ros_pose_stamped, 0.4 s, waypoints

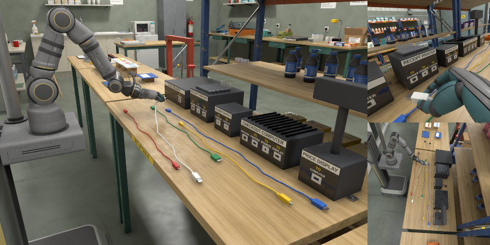R 536 -2 81, 73 38 -56, 49 -87 4, 4, tips 13 27 104, 14 50 105, 6 38 53. Base. Camera 67 -1181 444, 41 84 -35, 90 -44 0
pose: {position: {x: 0.5358, y: -0.0016, z: 0.0810}, orientation: {x: -0.853, y: -0.233, z: -0.456, w: 0.099}}
gripper: {position: 0.0045}
thumb: {thumb_x: 0.0134, thumb_y: 0.0268, thumb_z: 0.1040}
index: {index_x: 0.0136, index_y: 0.0497, index_z: 0.1048}
middle: {middle_x: 0.0056, middle_y: 0.0381, middle_z: 0.0529}
base: {forward: 0.0000, left: 0.0000, turn_left: 0.000}

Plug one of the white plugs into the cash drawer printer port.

pose: {position: {x: 0.5840, y: 0.0798, z: 0.0713}, orientation: {x: -0.885, y: -0.025, z: -0.464, w: -0.007}}
gripper: {position: 0.0000}
thumb: {thumb_x: 0.0154, thumb_y: 0.0457, thumb_z: 0.0966}
index: {index_x: 0.0166, index_y: 0.0319, index_z: 0.0974}
middle: {middle_x: 0.0055, middle_y: 0.0377, middle_z: 0.0531}
